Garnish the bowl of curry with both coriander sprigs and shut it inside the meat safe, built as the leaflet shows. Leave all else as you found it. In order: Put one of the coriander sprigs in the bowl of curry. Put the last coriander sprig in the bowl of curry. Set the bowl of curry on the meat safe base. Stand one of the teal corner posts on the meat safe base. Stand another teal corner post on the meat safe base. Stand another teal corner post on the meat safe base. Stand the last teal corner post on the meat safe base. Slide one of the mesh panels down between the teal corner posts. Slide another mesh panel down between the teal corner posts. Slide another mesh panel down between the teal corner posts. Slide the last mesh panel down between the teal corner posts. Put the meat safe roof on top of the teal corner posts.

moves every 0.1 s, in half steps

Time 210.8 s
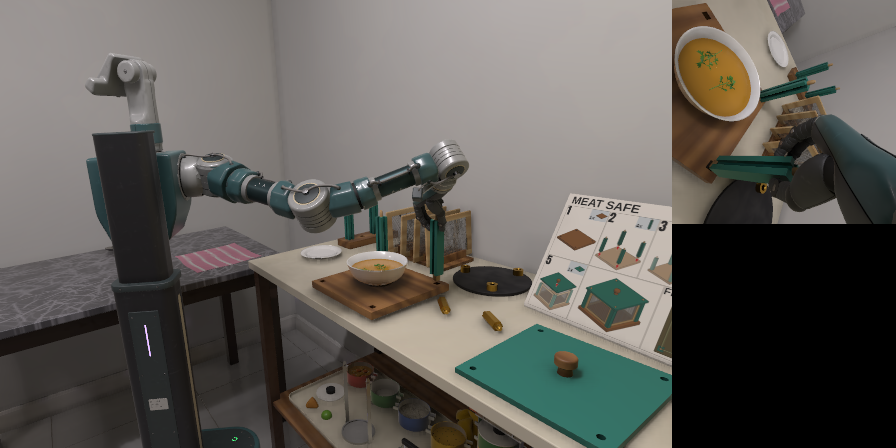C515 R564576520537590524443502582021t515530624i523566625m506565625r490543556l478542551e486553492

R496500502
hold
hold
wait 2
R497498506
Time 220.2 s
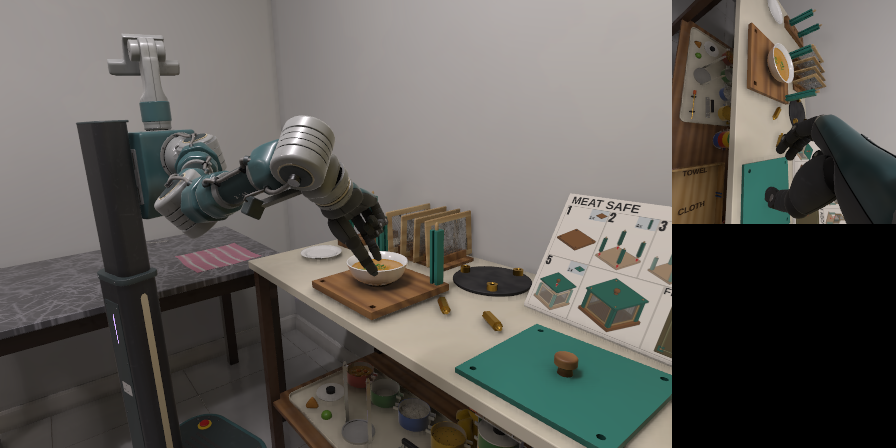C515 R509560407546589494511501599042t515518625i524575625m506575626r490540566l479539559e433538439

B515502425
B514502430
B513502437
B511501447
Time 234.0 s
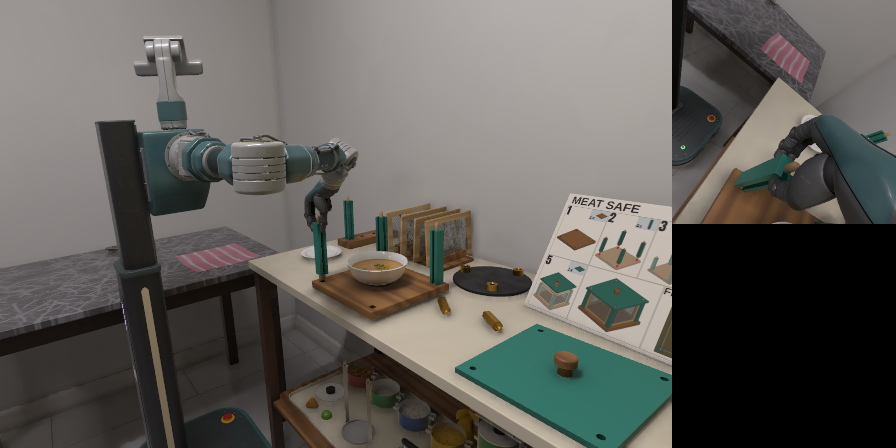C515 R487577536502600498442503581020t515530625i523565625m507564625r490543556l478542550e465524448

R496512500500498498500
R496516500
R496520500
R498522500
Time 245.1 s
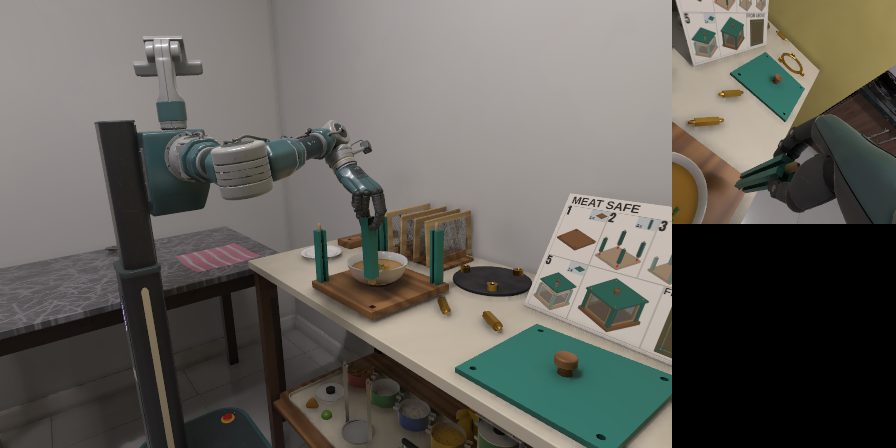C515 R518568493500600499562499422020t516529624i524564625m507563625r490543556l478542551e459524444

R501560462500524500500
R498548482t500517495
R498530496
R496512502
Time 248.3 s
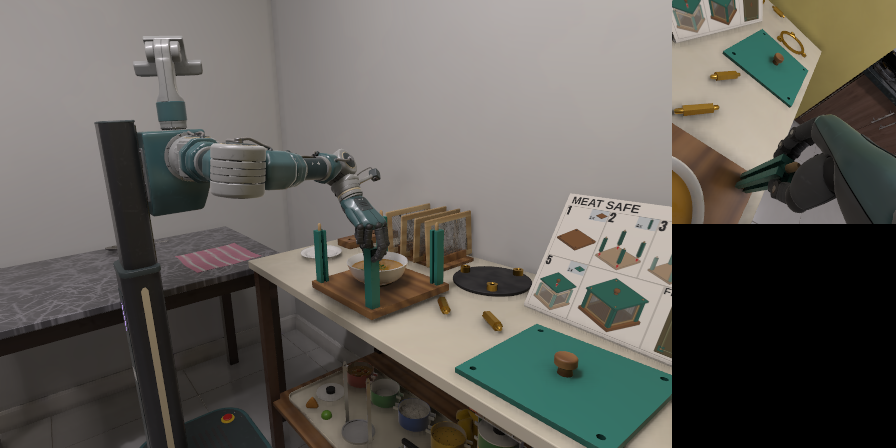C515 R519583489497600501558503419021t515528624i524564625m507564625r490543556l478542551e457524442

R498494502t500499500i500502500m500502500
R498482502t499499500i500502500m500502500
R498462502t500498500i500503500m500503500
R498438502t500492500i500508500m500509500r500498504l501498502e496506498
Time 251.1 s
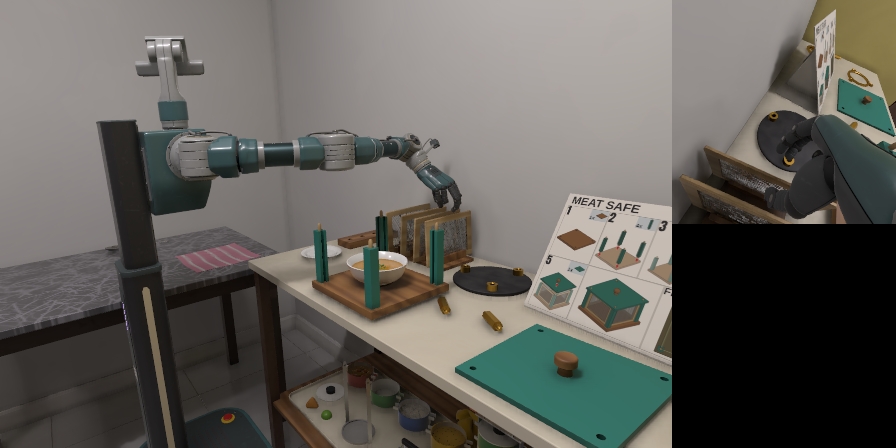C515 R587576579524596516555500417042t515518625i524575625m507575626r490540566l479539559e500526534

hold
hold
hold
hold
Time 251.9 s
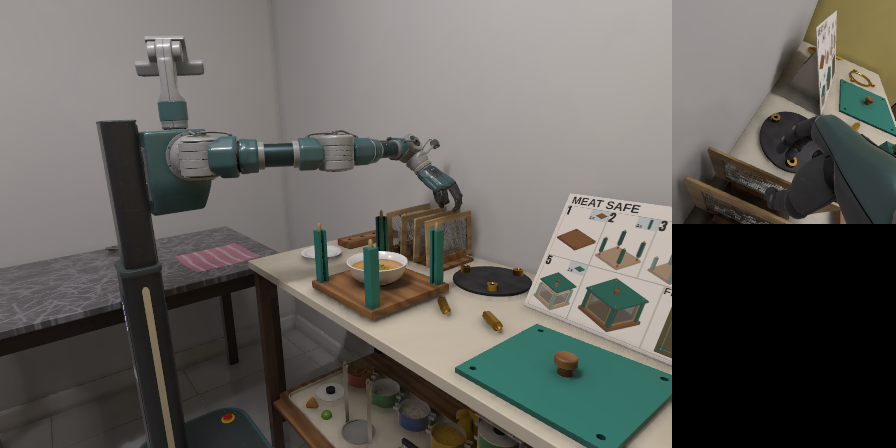C515 R588577579525595517556500417042t515518625i524575625m507575626r490540566l479539559e500526534

hold
hold
R496508502t500503500i500497500m499496500
R496520502t500506500i500495500m499494500
R496532500i500495500
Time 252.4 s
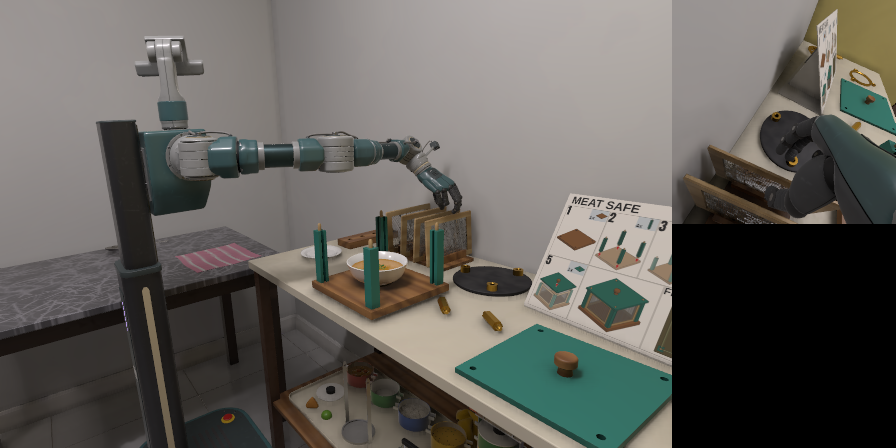C515 R588579579525595517556500417037t515521625i524573625m506572626r490540566l479539559e500527534

R496536498t500505500i500495500m500494500
R496530500t500501500i500499500m500499500
R496522500t500509498i500495499m500495498r500500499l500500499
R496510500t500502500i500498500m500499500r500501500l500501500
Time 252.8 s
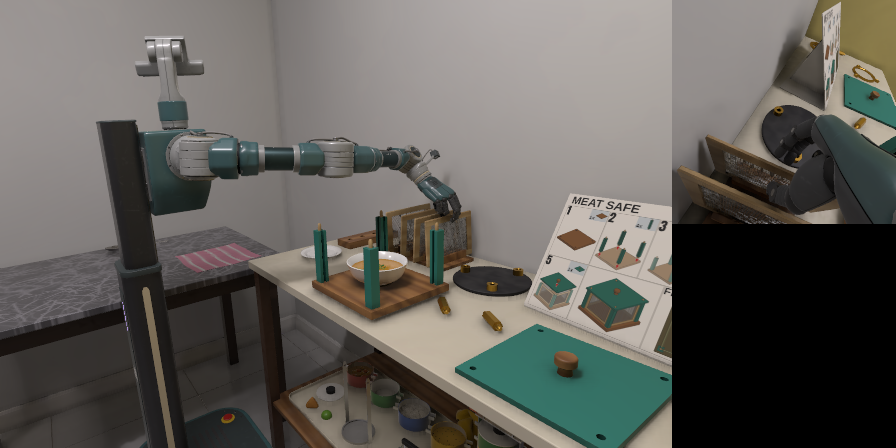C515 R588585579525595517556500417027t515526624i524569625m506567625r490540566l479539559e500531535

Rt500507499i500496500m500496499r500500499
Rt501513497i499494499m500493498r500500497l500501498
Rt500499500i500500501m500501500r500500501l500499500
Rt500498501i500499500m500500501r500500501l500499501
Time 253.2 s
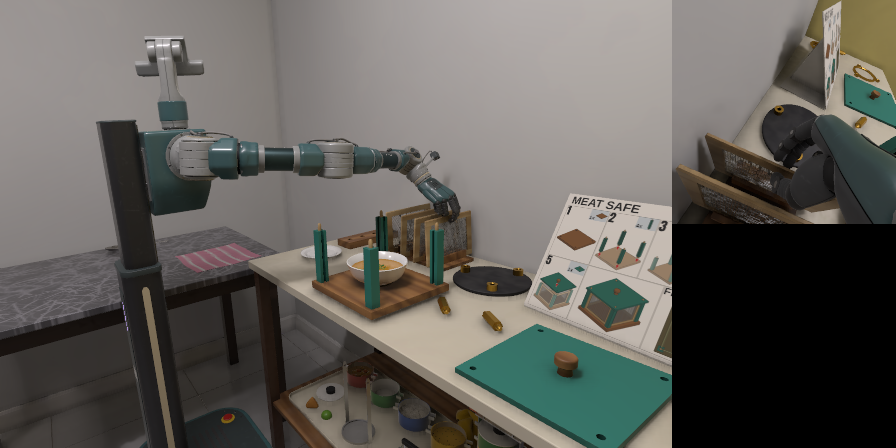C515 R588586579525595517556500417011t516536622i523563625m506562624r490540564l479540558e499531535

Rt499498502i501497501m500498502
Rt500502501i500494500m500496501
Rt500504500m500495500
Rt500505500i500494500m500494500
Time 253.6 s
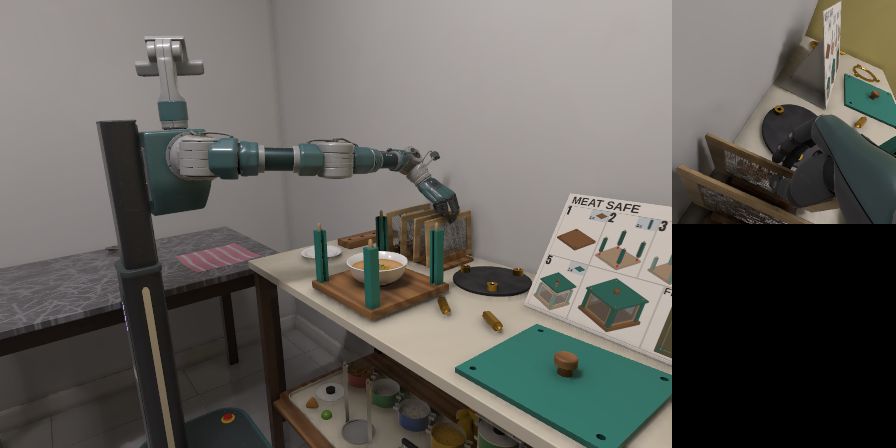C515 R588586579525595517556500417011t515534624i524559626m506560626r490540566l479539560e500531535

Rt500505500i500494500
Ri500494500m500495500
Rt500501500i500494500
Rt500506498i499496498m500497498r500500499l500500499
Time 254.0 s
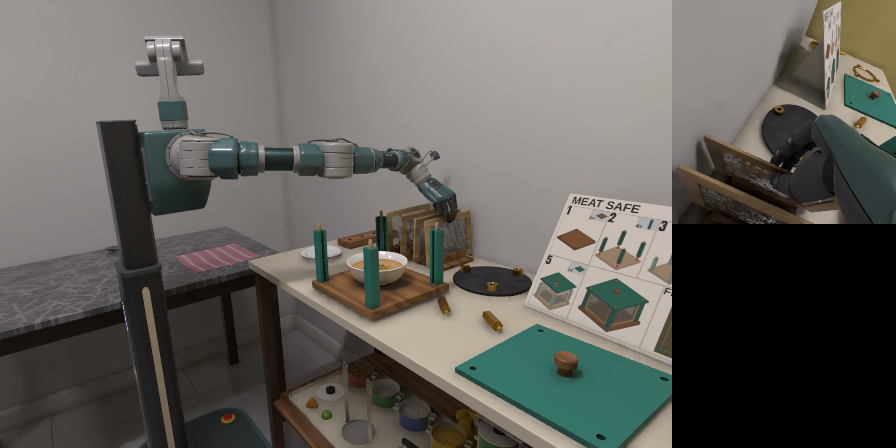C515 R588586579525595517556500417004t515536625i524554626m506555626r490540566l479539560e500531535

Rt501514495i498494497m500495497r500500497l501500497
R496496500t502519492i498493496m500493496
R494480501t502518493r500500497l501501497
R494460501i498491496m499492496r500500497l501501497
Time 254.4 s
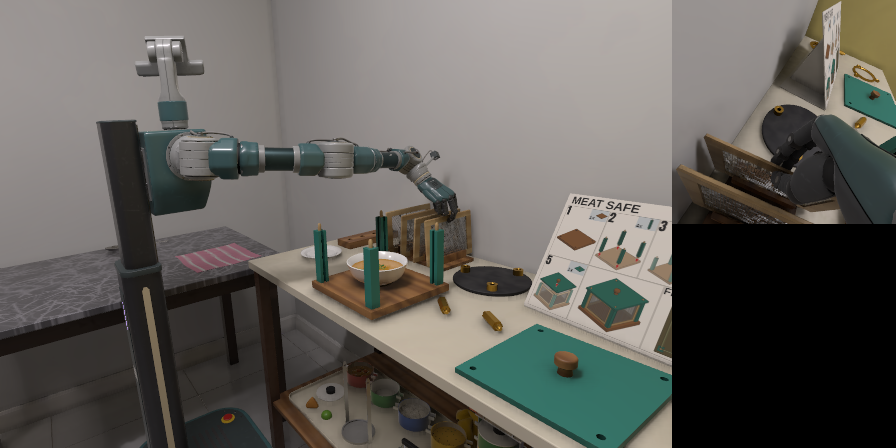C515 R588585579525595517556500417001t515538624i524554626m507555625r490540563l479539557e500530535

R492438497r500500497
R485422493i498491497r500500497l500500498
R464418477r500500497l500500498
R440424461498502500500e509460421
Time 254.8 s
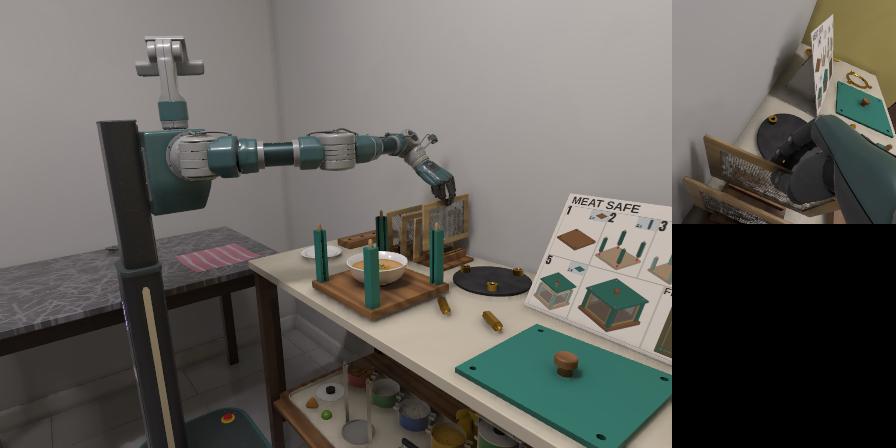C515 R585570577525595517556500417001t515538624i524554626m506555625r491540559l479540554e501524528

R425428450r500501498l500501498e504460407
R419430451e498466412
R419432451498500500500e493470418
R419436451r499501499l500501499
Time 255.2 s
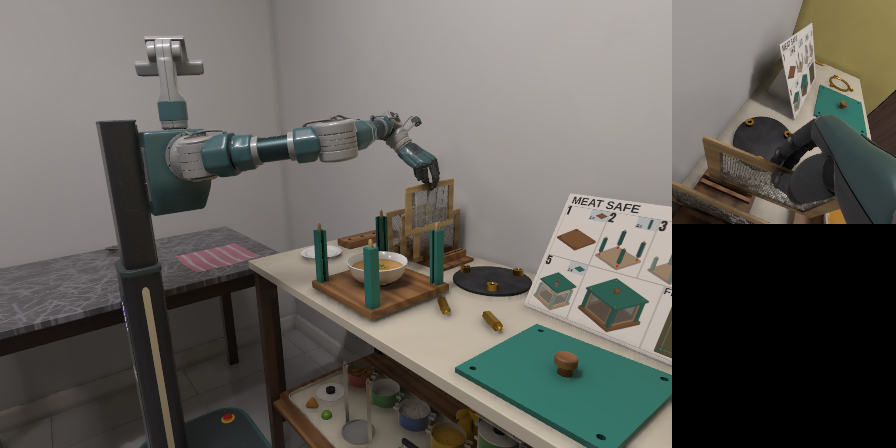C515 R569556567526595516555498417001t515538624i524554626m506555625r491541558l479541552e501516508

R417438451498500500500
R415438451
R410440460498500500500r500501499e483472445
R405444472e480454456
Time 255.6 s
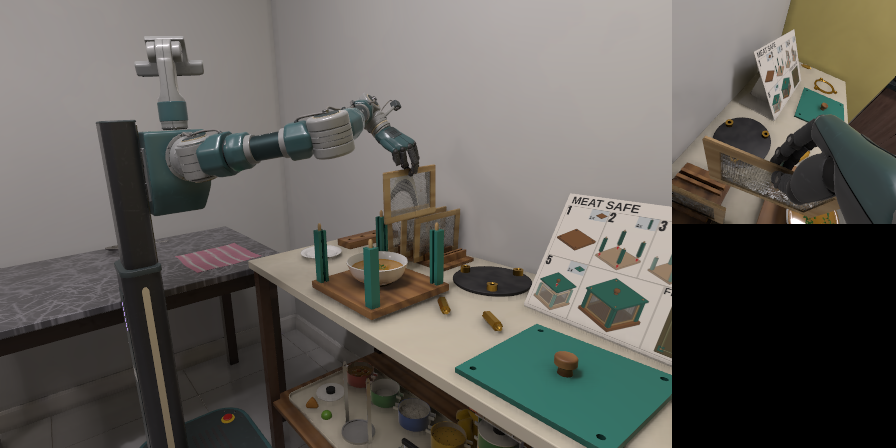C515 R552543557527595515555497417001t515538624i524554626m506555625r490542557l478542551e497512494

R398452483498502500500e477440466
R393460489e471426472
R389466490498500500500e466418477
R389470490496500500500e462418481
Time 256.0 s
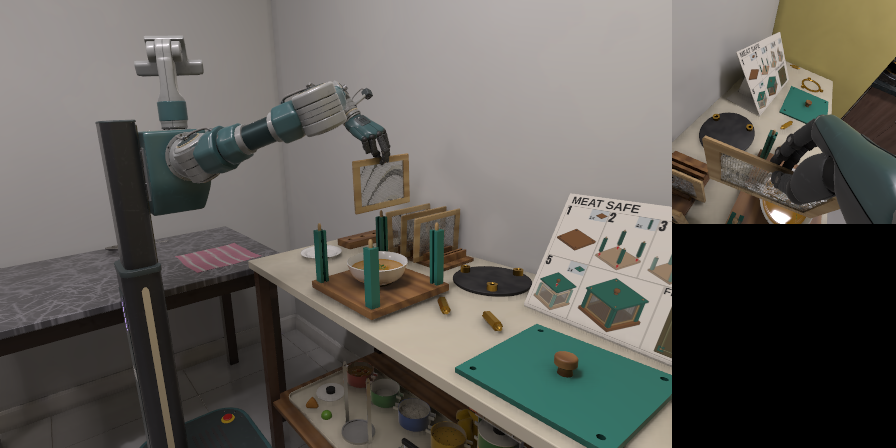C515 R531534554529595514555496416001t515538624i524554626m506555625r490542556l478542551e492497488

R393482489e465432487
R403496490498502502500e469446493
R431508494e478462496
R460516498e486474499
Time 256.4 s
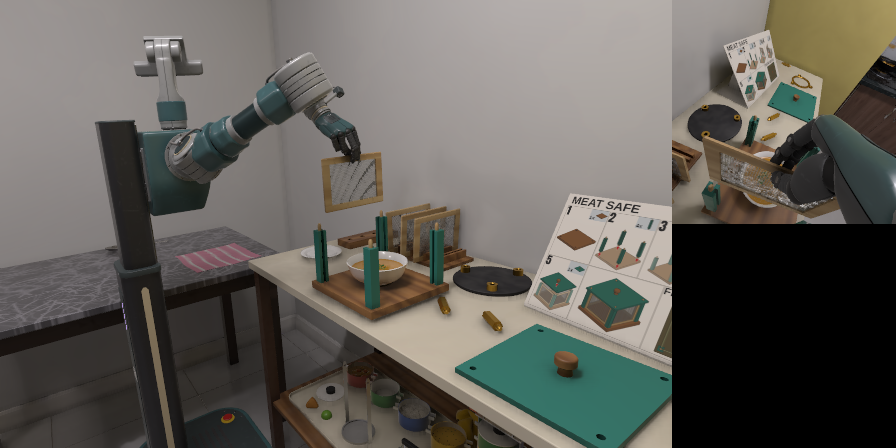C515 R512533552529595512554494416001t515538624i524554626m506555625r490542556l478542551e485485486

R482512500e492486501
hold
hold
hold
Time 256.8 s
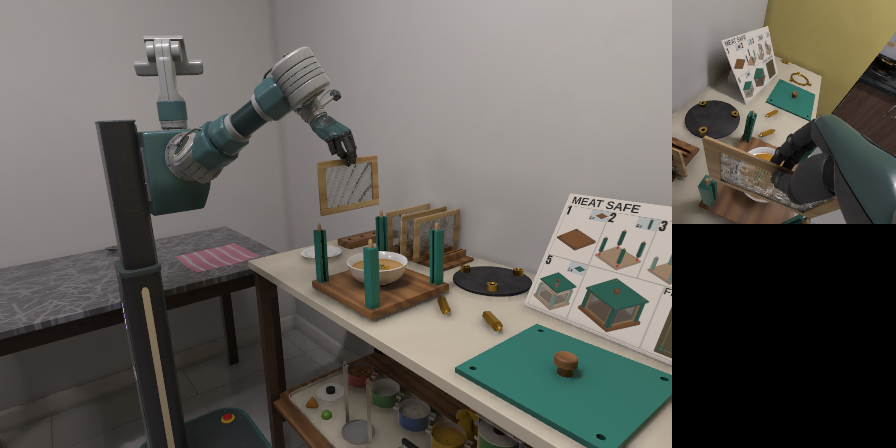C515 R510534551528595512554495416001t515538624i524554626m506555625r490542556l478542551e484483486

R498510502502502500500t503517494i497490496r500501499e498498500
R500524502502504502500e496494500
R500534500e498498500
R498534500
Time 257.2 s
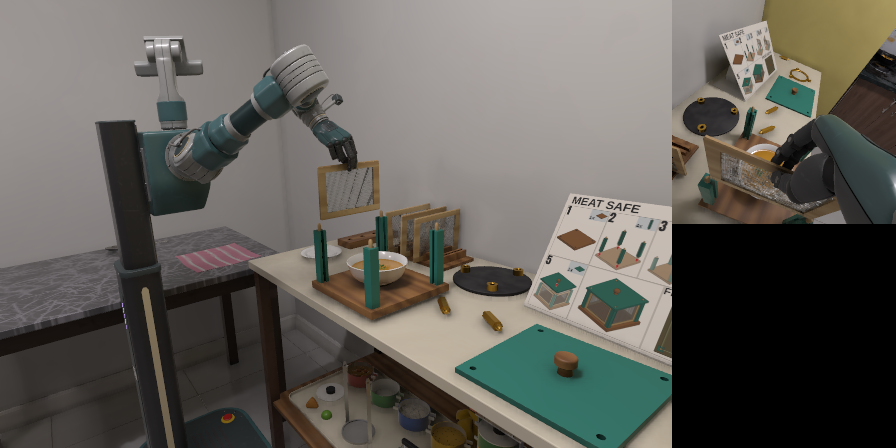C515 R511539551527595513553496415001t515538624i524554626m506555625r490543556l478542551e484482487

R496532500
R496526500502500500500
R498522500
R498516500
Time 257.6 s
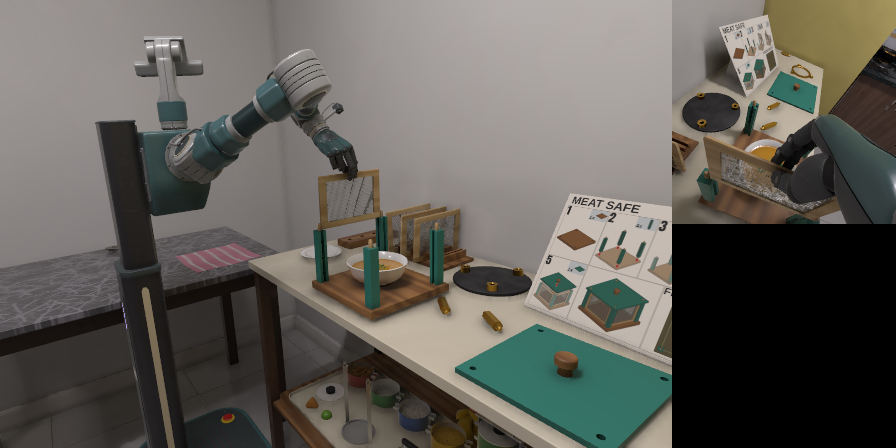C515 R511545551527595513553497415001t515538624i524554626m506555625r490543556l478542551e485484487

R496508500
hold
R496500500
hold
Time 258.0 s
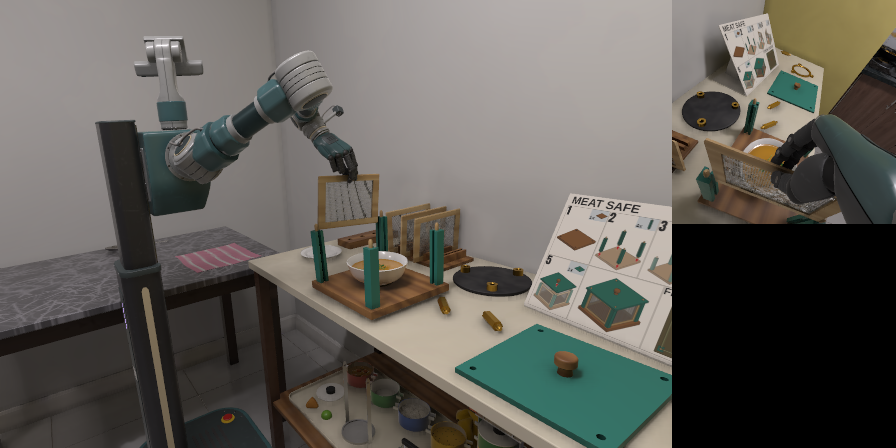C515 R511546551527595513553497415001t515538624i524554626m506554625r490543556l478542551e486485487

hold
hold
hold
R498498500
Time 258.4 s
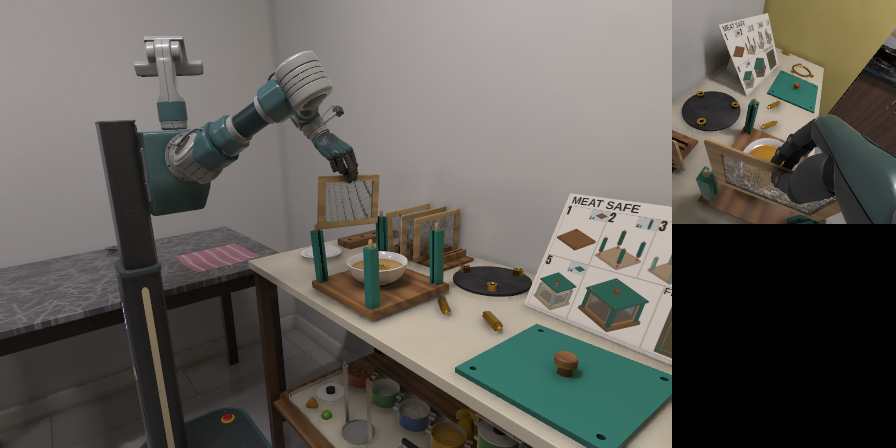C515 R511546551527595513553497415001t515538624i524554626m506554625r490543556l478542551e486485487

Rm500493497
hold
hold
R496488502
R498474502
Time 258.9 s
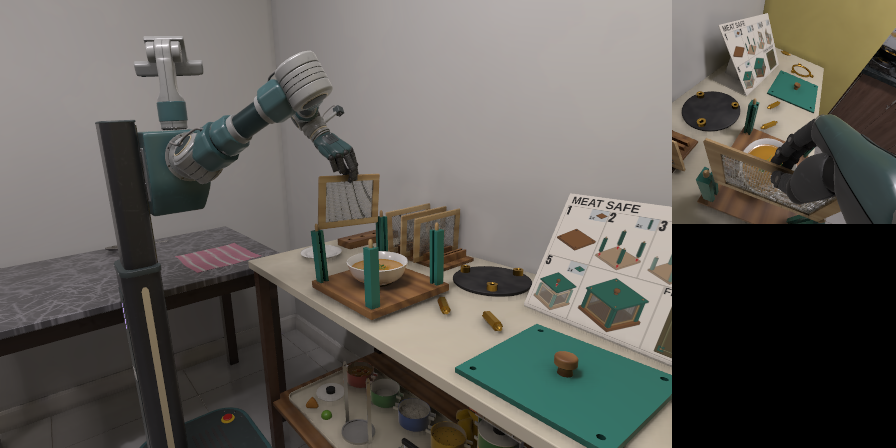C515 R511545551527595513553497415001t515538624i524554626m506555625r490543556l478542551e485485487

R496468500
R496470500
R496482500
hold
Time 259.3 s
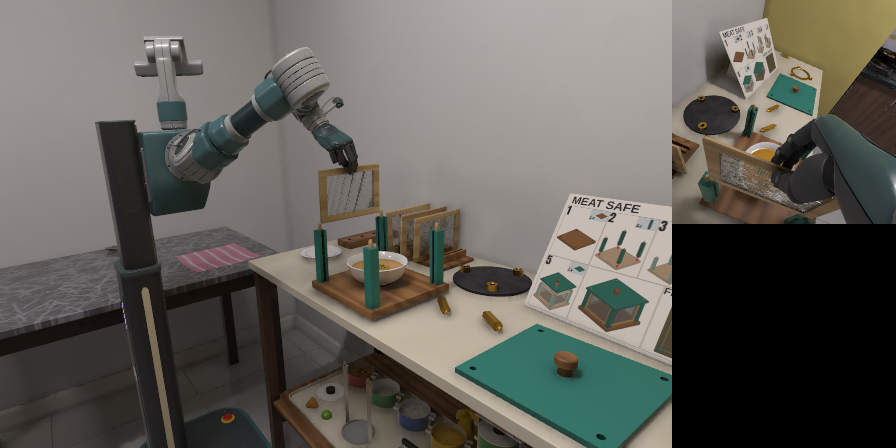C515 R511540551527595513553497415001t515538624i524554626m506555625r490543556l478542551e484483486

hold
hold
hold
hold
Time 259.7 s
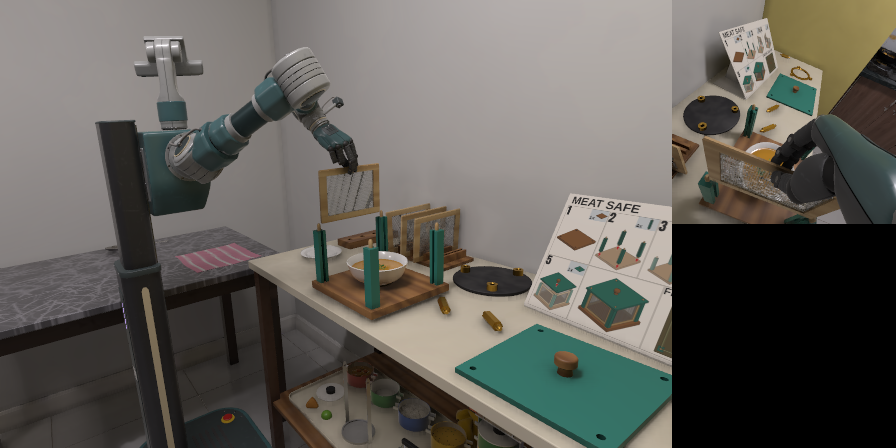C515 R511540551527595513553497415001t515538624i524554626m506555625r490543556l478542551e484483486

hold
R496494500500500498500
R494490501498500496500
R494504501
